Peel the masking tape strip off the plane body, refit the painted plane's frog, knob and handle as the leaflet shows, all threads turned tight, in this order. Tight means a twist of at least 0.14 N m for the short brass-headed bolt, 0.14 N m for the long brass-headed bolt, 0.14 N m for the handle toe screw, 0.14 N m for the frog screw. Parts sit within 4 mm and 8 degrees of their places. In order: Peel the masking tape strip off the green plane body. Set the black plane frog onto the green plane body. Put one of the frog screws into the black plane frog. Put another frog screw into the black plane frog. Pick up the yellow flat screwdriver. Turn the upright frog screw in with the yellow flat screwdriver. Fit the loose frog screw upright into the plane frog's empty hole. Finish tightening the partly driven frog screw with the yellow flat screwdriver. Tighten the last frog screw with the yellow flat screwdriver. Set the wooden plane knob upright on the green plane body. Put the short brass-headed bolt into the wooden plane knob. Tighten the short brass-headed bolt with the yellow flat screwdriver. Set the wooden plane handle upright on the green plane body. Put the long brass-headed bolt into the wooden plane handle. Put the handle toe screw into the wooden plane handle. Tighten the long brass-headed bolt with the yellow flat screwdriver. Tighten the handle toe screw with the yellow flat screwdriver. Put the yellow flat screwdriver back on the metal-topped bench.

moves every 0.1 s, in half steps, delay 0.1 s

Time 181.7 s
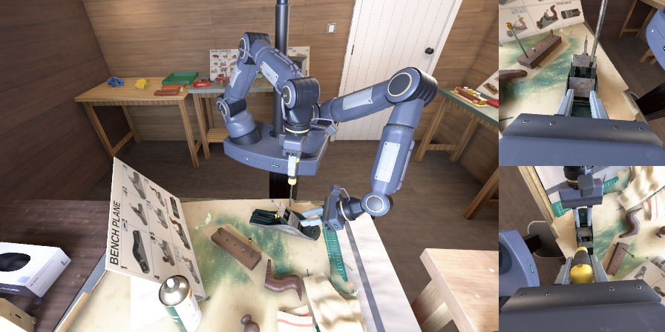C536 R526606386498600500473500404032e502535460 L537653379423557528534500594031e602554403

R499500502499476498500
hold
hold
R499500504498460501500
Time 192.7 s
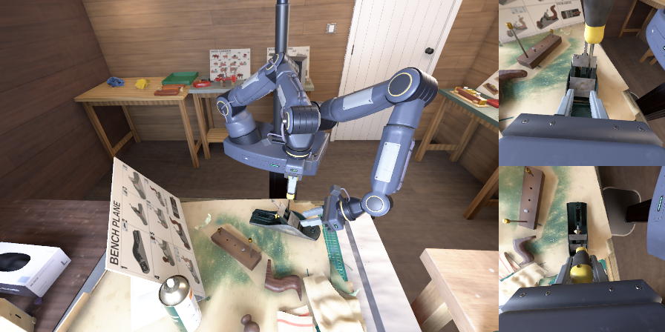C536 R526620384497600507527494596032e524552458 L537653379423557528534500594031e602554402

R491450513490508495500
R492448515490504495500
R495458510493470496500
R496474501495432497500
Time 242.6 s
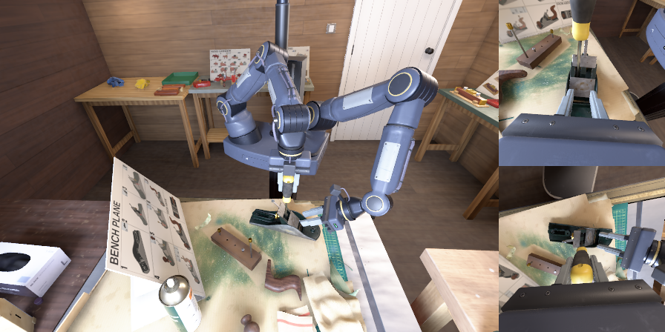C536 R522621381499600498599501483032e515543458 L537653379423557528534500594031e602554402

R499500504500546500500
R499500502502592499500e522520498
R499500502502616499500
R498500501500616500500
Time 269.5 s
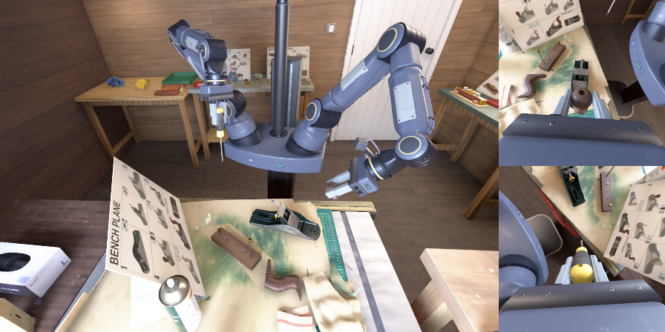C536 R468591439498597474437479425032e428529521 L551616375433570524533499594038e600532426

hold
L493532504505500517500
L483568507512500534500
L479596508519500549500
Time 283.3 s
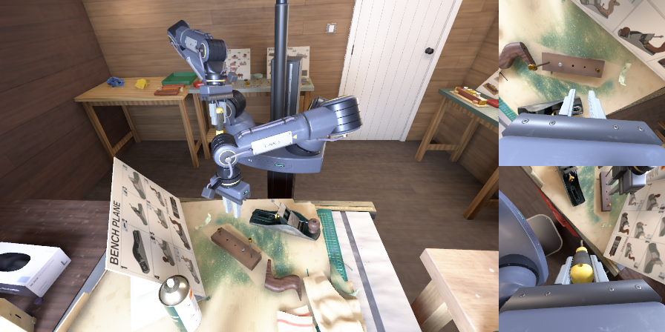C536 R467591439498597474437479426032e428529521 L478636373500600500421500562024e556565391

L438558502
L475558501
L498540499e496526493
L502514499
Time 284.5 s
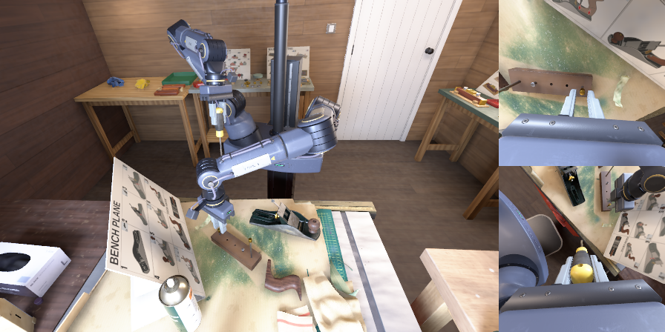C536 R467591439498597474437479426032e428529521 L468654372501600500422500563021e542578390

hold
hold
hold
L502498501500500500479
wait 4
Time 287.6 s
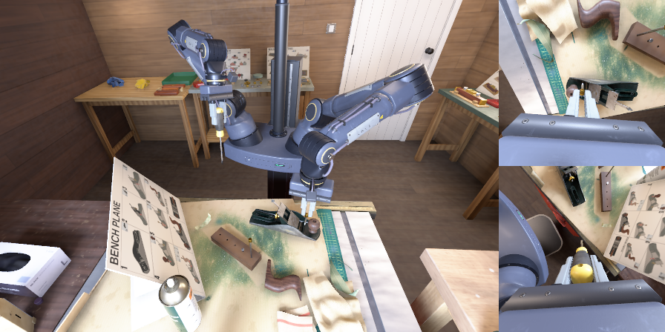C536 R467591439498597474437479426032e428529521 L539635369500600500406500535009e603552406

L525526543
L515520537
L507512525
hold
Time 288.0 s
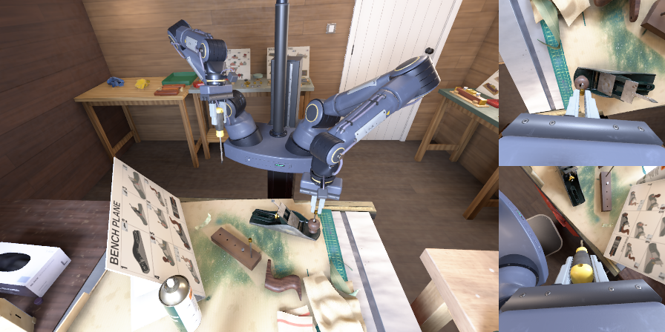C536 R467591439498597474437479426032e428529521 L546640377501600500406500534009e608550411

hold
hold
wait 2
L500500500
hold
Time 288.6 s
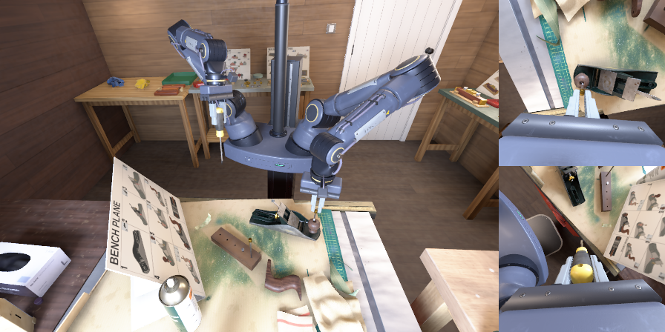C536 R467591439498597474437479426032e428529521 L546641378501600500406500534009e608549412

hold
hold
L501502502
L502506501
L502510501
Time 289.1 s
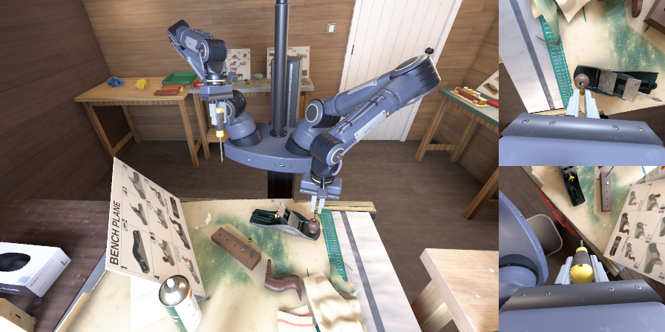C536 R467591439498597474437479426032e428529521 L546641378501600500406500534009e608550411

L502512501
hold
hold
hold
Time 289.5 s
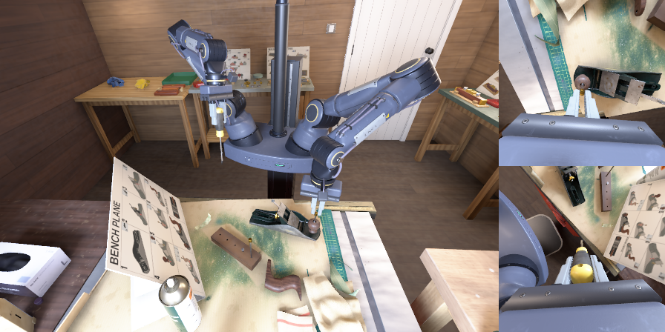C536 R467591439498597474437479426032e428529521 L546643377501600500406500534009e608551410

L501502502
L501504502
L501506502
L501504502
L501504502
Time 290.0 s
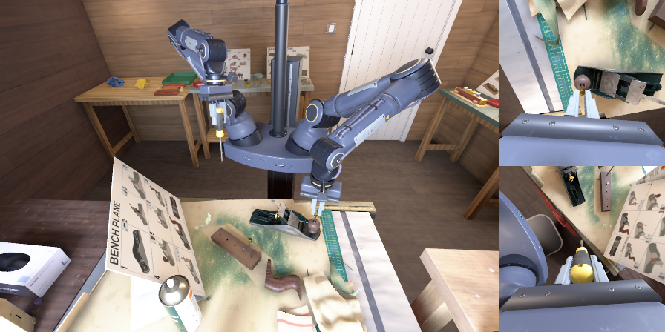C536 R467591439498597474437479426032e428529521 L546644377501600500406500534009e608551410

L501504502
hold
hold
hold
L499520502e503518489
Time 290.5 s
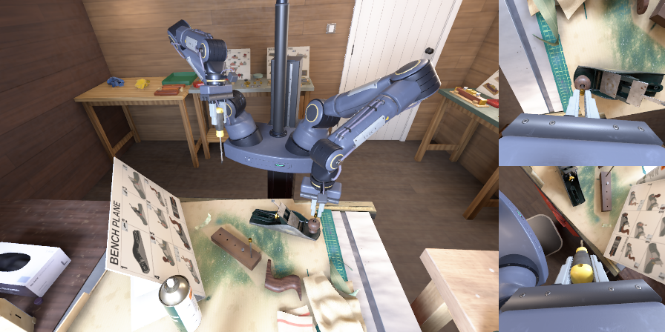C536 R467591439498597474437479426032e428529521 L546645377501600500406500534009e608552410

L499536502
L501532504
hold
hold
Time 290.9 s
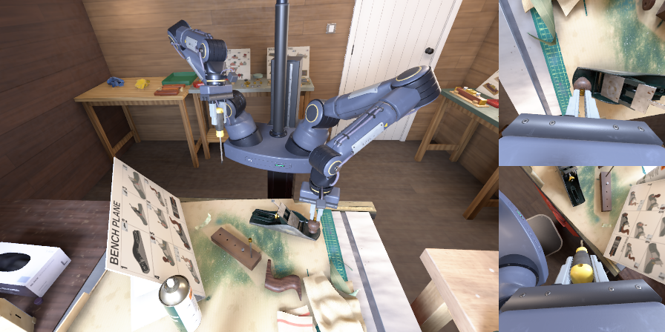C536 R467591439498597474437479426032e428529521 L546650377501600500406500534009e608555407

hold
hold
L500500500
L500502500
L501504502
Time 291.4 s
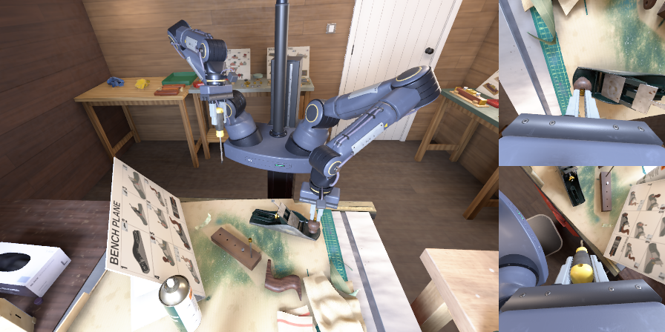C536 R467591439498597474437479426032e428529521 L546651378501600500406500534009e608555407

L499504502
L499504502
L501504502
hold
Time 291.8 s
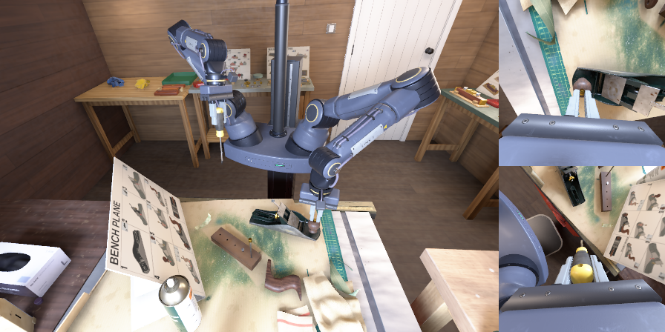C536 R467591439498597474437479426032e428529521 L546652377501600500406501534009e608556407

hold
hold
L501498502500500500510
hold
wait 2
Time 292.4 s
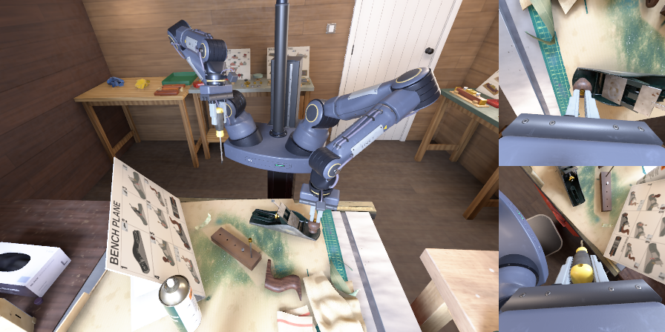C536 R467591439498597474437479426032e428529521 L546652378501600500406500534009e608556407

hold
hold
hold
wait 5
L500470500498490501500
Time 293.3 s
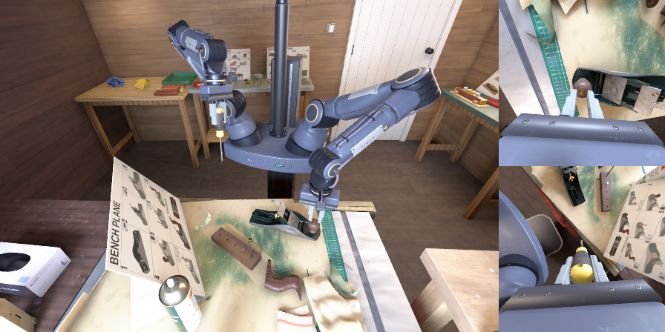C536 R467591439498597474437479426032e428529521 L546652378501600500406500534019e608556407

L502442499496478501500
L507442496490454501500
L513468494486432502511
L514484490484420501500e488464524
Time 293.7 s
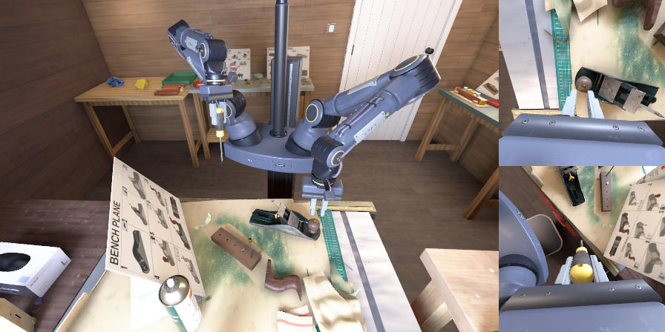C536 R467591439498597474437479426032e428529521 L547643377500600496401501512019e608549412

R506498498 L516488491483418499500e482470516
R529498479502504499500 L518490490484416494500e476472509
R555498454504510499500 L521492492483418492500e470478503
R577496436508516500500 L521494492485418492500
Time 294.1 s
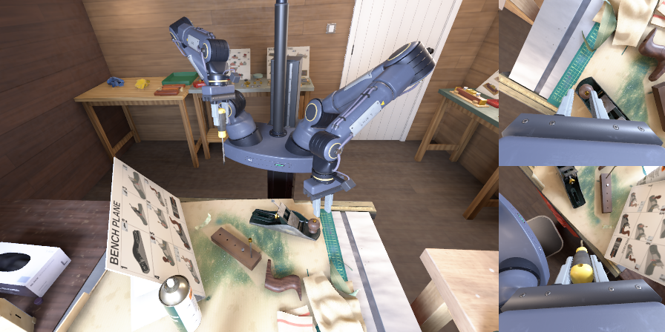C536 R471591436498597475435480426032e431527519 L551641375508599486411501454030e605542416

R589494428508518500500 L522496496486416489500
R593494427510520499500 L522496498490416486500
R591496427510522497500 L520496498492418486500
R592496425511524495500 L518496499493416483500
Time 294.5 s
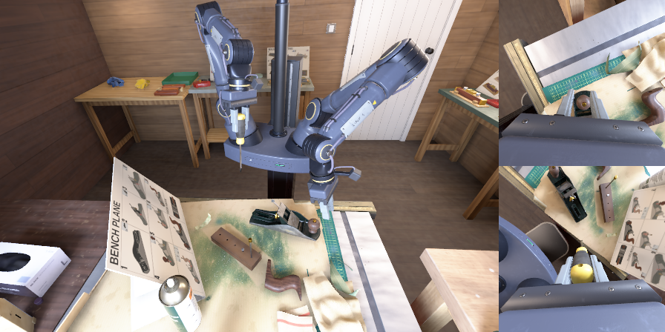C536 R489590421495598483426485434032e461514505 L555641373525596487451501413030e597540414

R594496424511524495500 L517496501495416483500e468518470
R593496427511524495500 L516496504497418482500e474522468
R593500427509524495500 L516496506499418484500
R593508427509524495500 L514496506503416482500
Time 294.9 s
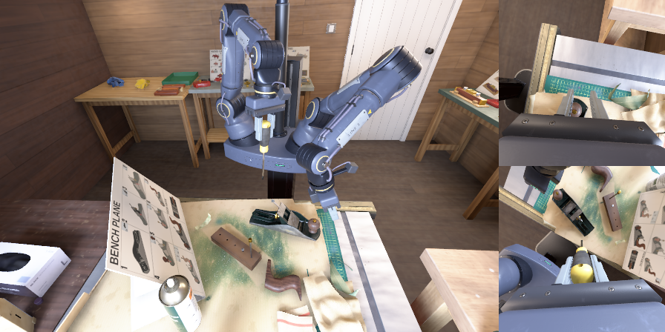C536 R509589406495600492415492447032e486516486 L559640373539592504510500400030e591543408

R590518430508522493500 L512498507508418483500
R589526428508520493500e568564407 L509498508508418485500
R585534429507518494500e563574408 L509498508511418486500
R584538431505512496500e554582413 L506498507511418486500
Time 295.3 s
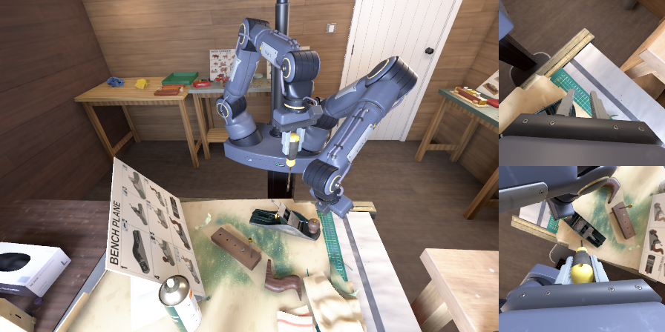C536 R528594390498600500408498461032e502526467 L561640374538587532563501423030e587548402

R575536438e543582419 L504498507513418488500
R562530448499502498500e532576432 L502498506514418492500
R551524460 L501500504517416495500
R527512479 L499502502518418497500
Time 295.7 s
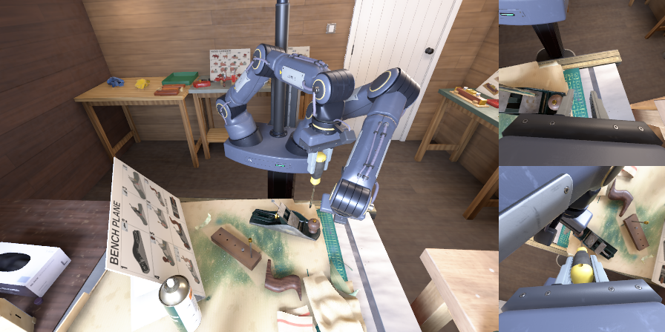C536 R543602378499600502407499465032e512543451 L562640375517580558596501472030e588553399

R509502495 L496502501516420499500
L496502501515418502500e549522504
R497498503 L495506497516418504500
L493508496516418506500
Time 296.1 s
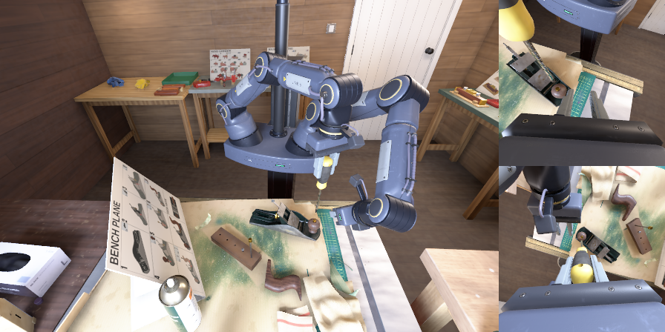C536 R546603376499600501406500465032e514548447 L562641374479572566595500530030e596558399

L488510493515418510500
L484512494512418511500
L484516494510420512500
L482526497508430512500
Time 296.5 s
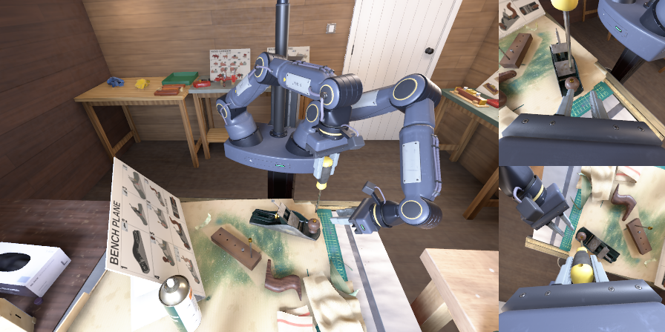C536 R546603376499600501407500465032e514548447 L559644372439563548562500578030e607559404

L482534497505446509500
L487524500502470506500
hold
hold
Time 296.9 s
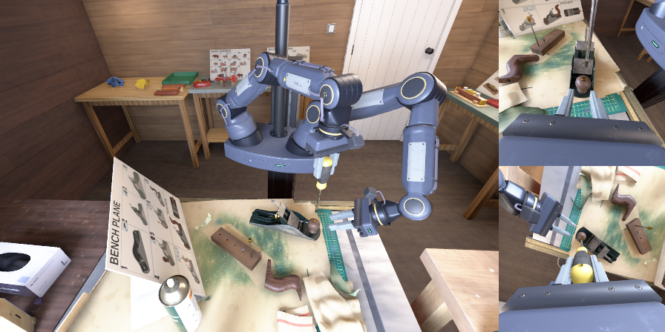C536 R546603376499600501407500465032e514548447 L557649371423557528534500594030e614559409

L497498503
hold
hold
L497498505
Le506504500
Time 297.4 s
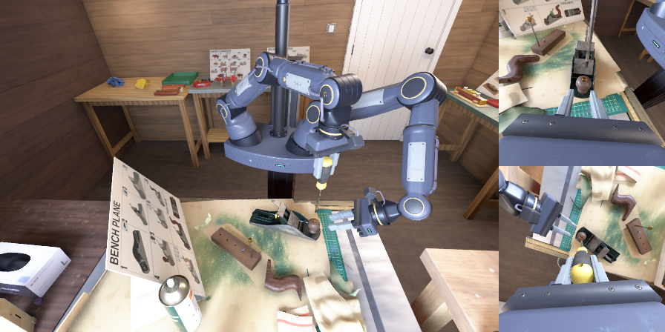C536 R546603376499600501407500464032e514548447 L557649371423557528534500594030e614559409

L497498503
hold
hold
hold
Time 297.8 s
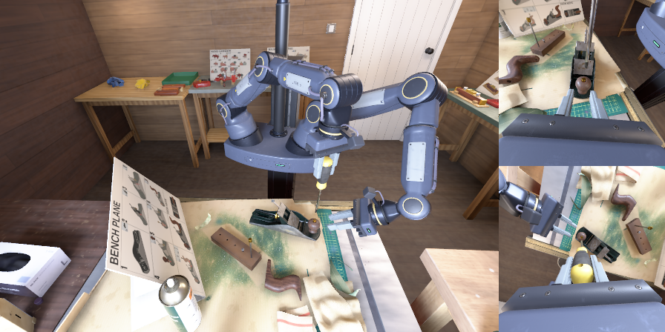C536 R546603376499600501407500464032e514548447 L556649372423557528534500594030e615559409

R499500502500460500500
R499502502500420500500
R499504502500400500500
R501506504500400500500
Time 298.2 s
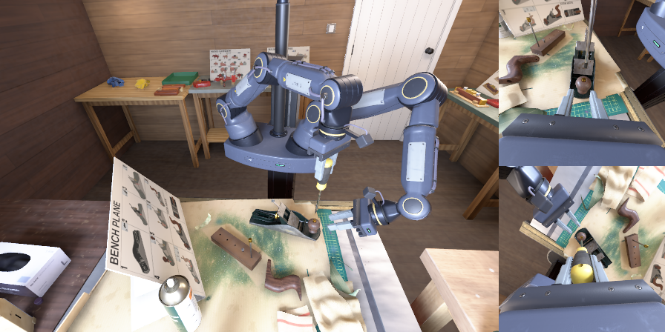C536 R546603376499600501425500434032e513548447 L556649372423557528534500594030e615559409

R501506504500398500500
R501504502500398500500
R499504502499400498500e495500497
R499504502499408498500
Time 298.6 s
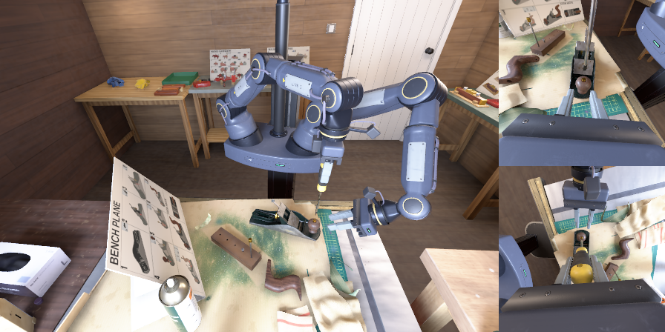C536 R546605376498600500487500401032e511547446 L556649372423557528534500594030e615559409

R499502504500438500500
R499500502500476500500
hold
hold
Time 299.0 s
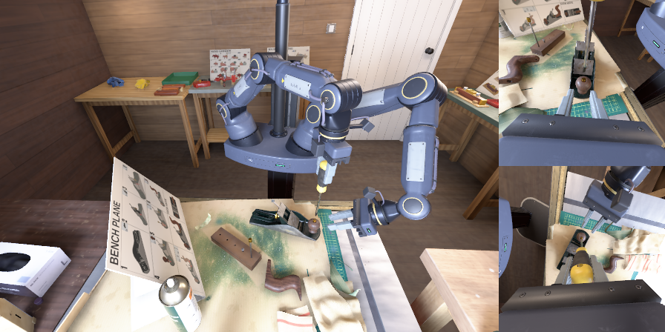C536 R546606376499600500524500403032e510547446 L556649372423557528534500594030e615559409

R499500504498460501500
R499502504498418501500
R499504504500400500500
R499506504500400500500
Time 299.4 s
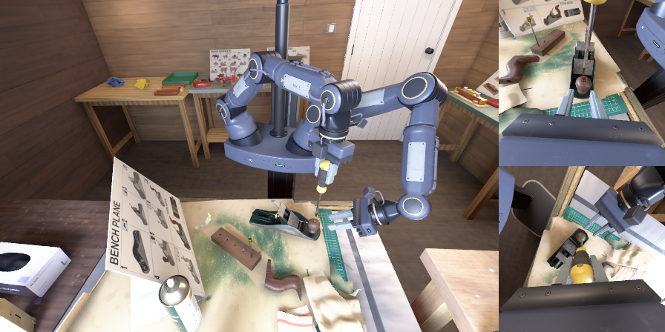C536 R546606376499600499557500418032e509546446 L556649372423557528534500594030e615559409

R499506504500398500500
R499504504500398500500
R499504504500400500500
R499504504499406498500
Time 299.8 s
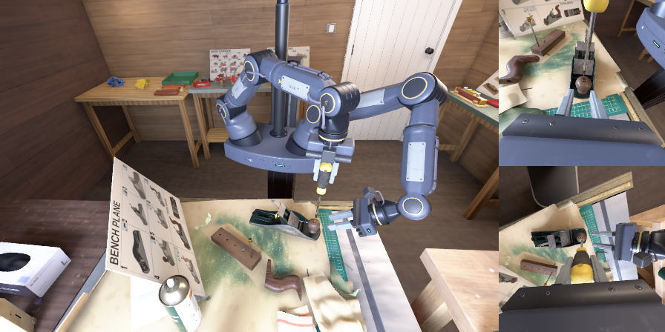C536 R546608376499600499597500475032e506546444 L556649372423557528534500594030e615559409

R501502504499438498500
R499500502500476500500
R499498502500496500500
hold
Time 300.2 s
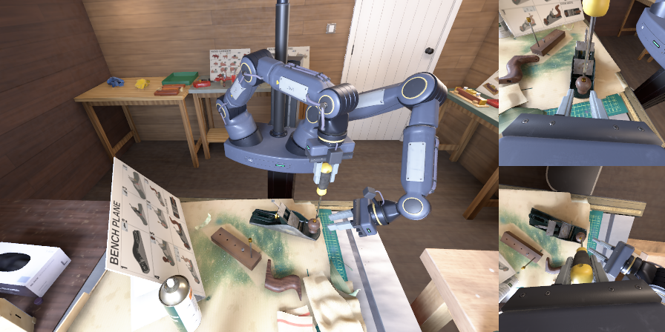C536 R547609376500600498599500512032e503545443 L556649372423557528534500594030e615559409

R497500505500500500500
R495506506e508502500
R493512506502500499500
hold
R497502503
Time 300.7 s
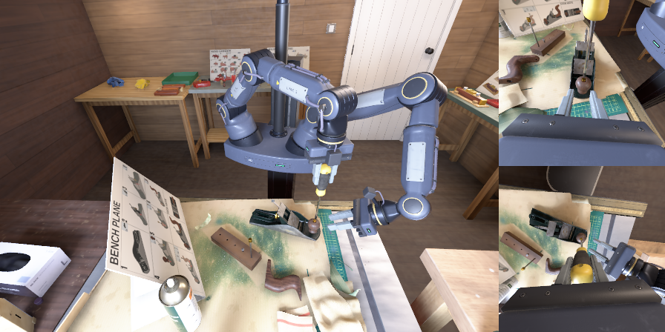C536 R546610376500600499599500512032e504545443 L556649372423557528534500594030e615559409

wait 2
R499500504
R499502504
R499504502
R499504502
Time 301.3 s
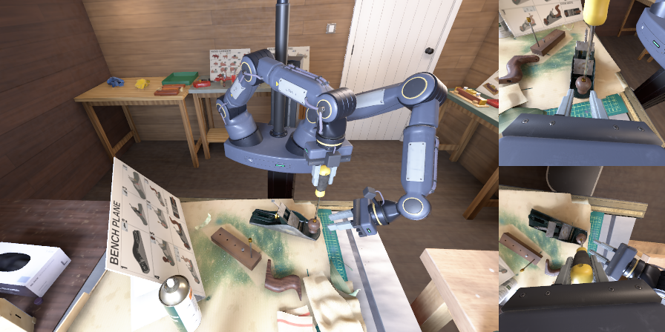C536 R546611377501600500599499512032e504545443 L556649372423557528534500594030e615559409

R497506503
R497506505
R499498502
R499498502
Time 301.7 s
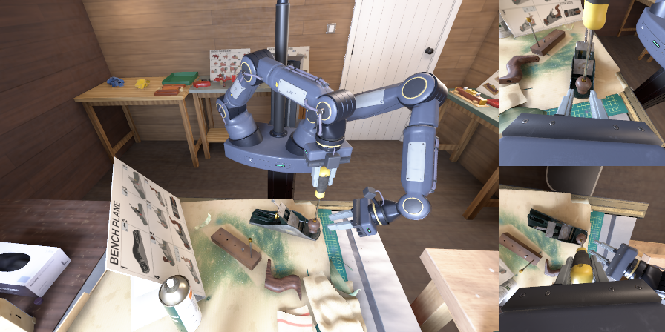C536 R546612377501600499599499512032e503545443 L556649372423557528534500594030e615559409

hold
hold
hold
hold
R499500504501500502500
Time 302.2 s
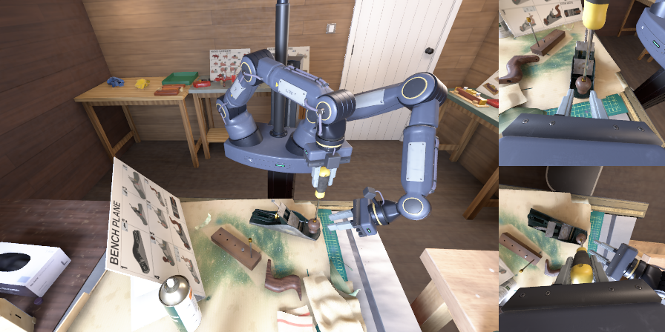C536 R546612376501600499599499512032e503545443 L556649372423557528534500594030e615559409

R501500502501508502500
R501500502501546502500
R499500502500588500500
R497500503500612500500
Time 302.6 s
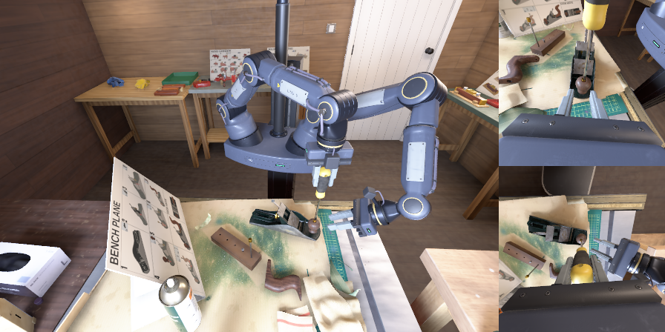C536 R546612376500600500600500491032e505546443 L556649372423557528534500594030e615559409

R497502503500618500500
R499502502500618500500
R499502502500616500500
R499502502500616500500e525508507
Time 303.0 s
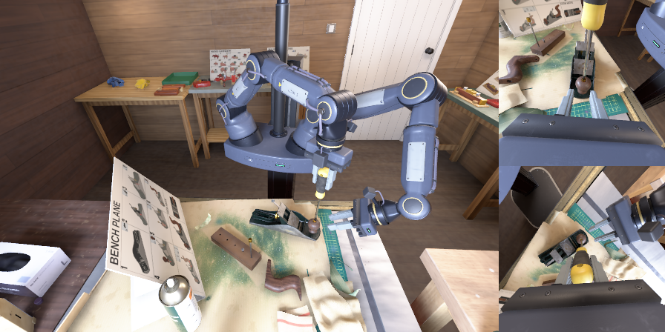C536 R546612376500600500561500421032e507546445 L556649372423557528534500594030e615559409

R497502503500618500500
R497502505500616500500
R497502505500616500500
R499502504502618499500
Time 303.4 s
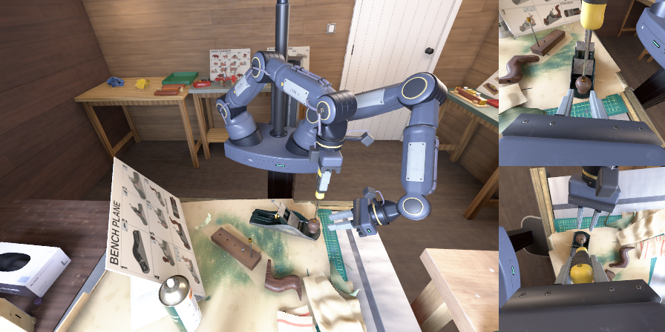C536 R546612376500600499482499402032e511546447 L556649372423557528534500594030e615559409

R499502504502618499500
R499502504500618500500
R500502506500618500500e523510508
R499502504502616499500
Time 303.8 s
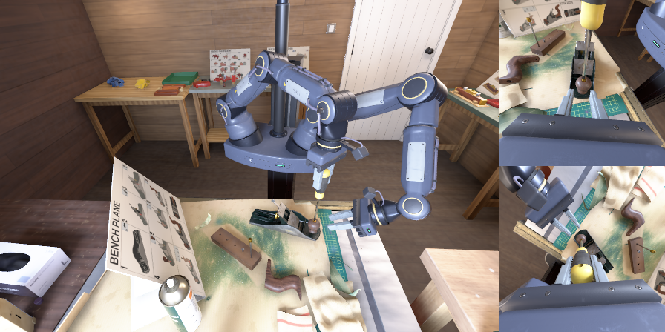C536 R546612376499600500415499447032e514547448 L556649372423557528534500594030e615559409

R499502504502616499500
R500502506499618498500
R500502506499618498500
R500502506499618498500
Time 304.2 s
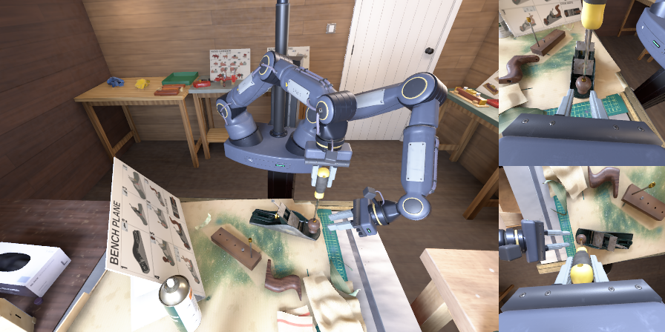C536 R545612376499600500404499527032e518549450 L556649372423557528534500594030e615559409

R501502504499618498500e520514504
R501502504500616500500
R503502503500618500500
R501502504499618498500
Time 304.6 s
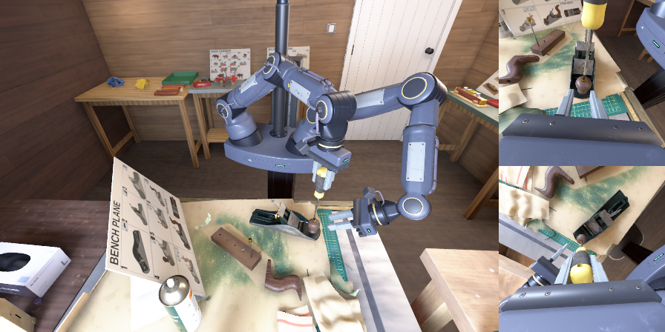C536 R546612377499600500456499590032e521550451 L556649372423557528534500594030e615559409

R501502504499616498500
R501502504499618498500e518514505
R501502504499610498500
R501502504500572500500
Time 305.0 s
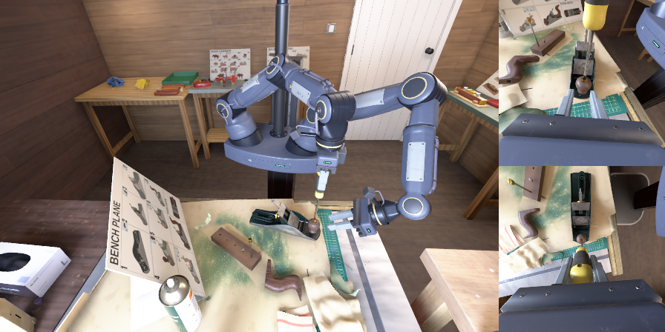C536 R546612377500600500536500593032e524552452 L556649372423557528534500594030e615559409

R501502502
hold
hold
R499498504
R499494504499492498500
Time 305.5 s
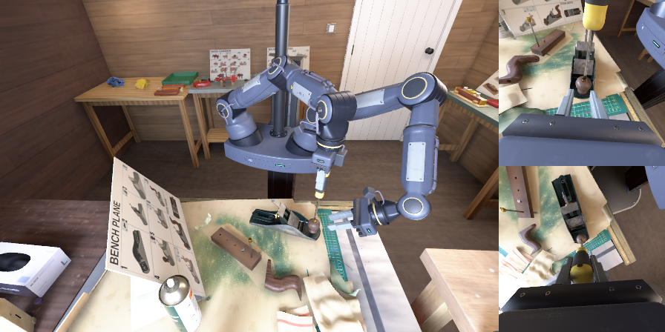C536 R546612377500600500555500583032e525553452 L556649372423557528534500594030e615559409

R499494504499454498500
R497496503500410500500
R497498503500386500500
R497496503499384498500
